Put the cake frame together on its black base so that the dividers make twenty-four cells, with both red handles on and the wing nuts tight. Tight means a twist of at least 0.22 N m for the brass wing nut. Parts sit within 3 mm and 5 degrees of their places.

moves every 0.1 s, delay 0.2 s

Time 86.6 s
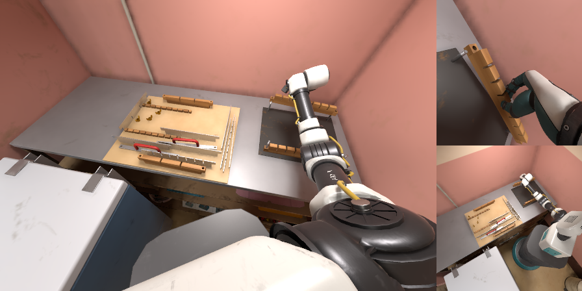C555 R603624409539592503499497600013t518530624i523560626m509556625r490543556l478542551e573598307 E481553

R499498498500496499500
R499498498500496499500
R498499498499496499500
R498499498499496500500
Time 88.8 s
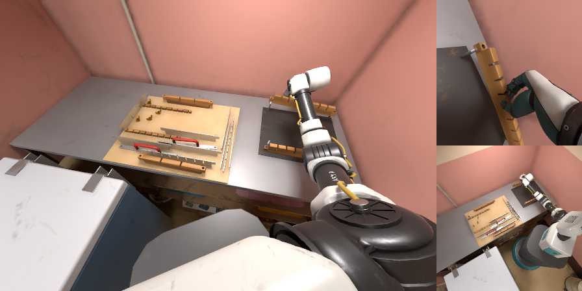C555 R602625410542591507485500599013t518531624i524562627m506555625r490543556l478542551e575598306 E481553

R502497498
R501498500t488529487
R500497501
R498498500
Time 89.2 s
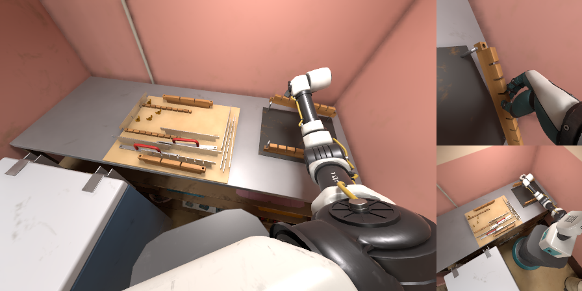C555 R602626409541591507485499599013t518532624i524563627m506556626r490543556l478542551e576598305 E481553

R496498499i496476490
R496498497
R497499495i494479492
R499500495t489532486i491481493m500492496
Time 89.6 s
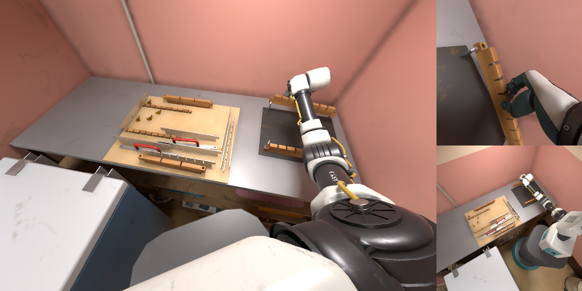C555 R602626410542591507485500599013t518531624i527563627m506556626r490543556l478542551e575598306 E481553

R500500496499497500500t489531486i492479492
R501498498t490530487i494474489m500490495
hold
hold
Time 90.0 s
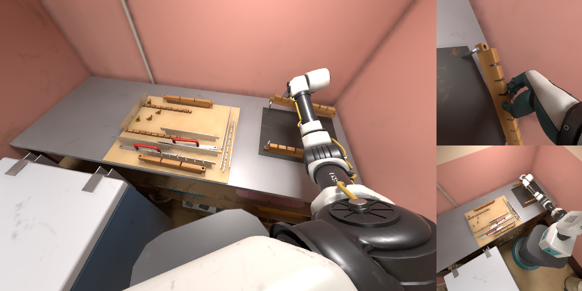C555 R602627409541591507485499599015t516531624i526564627m506556626r490543556l478542551e575599305 E481553

hold
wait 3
R501495497
R501492497
R501489497
